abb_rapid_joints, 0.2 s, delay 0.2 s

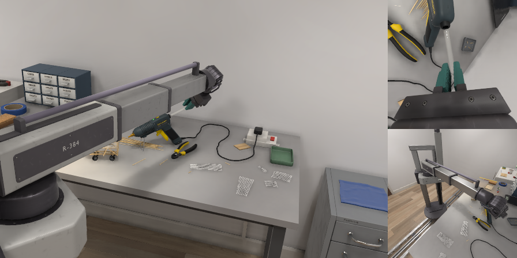R joints -21 213 213 36 -83 13, 805 401 177, -10 58 -81, -7 80 59, 10. Torso joints 604. Base. Camera -108 -730 694, 59 70 -39, 78 -62 7
MoveAbsJ [-20.8,213.3,213.2,35.9,-83.4,12.6], vmax, fine, tool0;
g_MoveTo 9.6;
Set_torso [604.1];
Set_base [0.0,0.0,0.0];

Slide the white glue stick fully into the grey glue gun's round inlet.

MoveAbsJ [-21.3,210.8,210.8,34.4,-83.5,14.4], vmax, fine, tool0;
g_MoveTo 0.1;
Set_torso [603.1];
Set_base [-0.1,0.1,0.0];
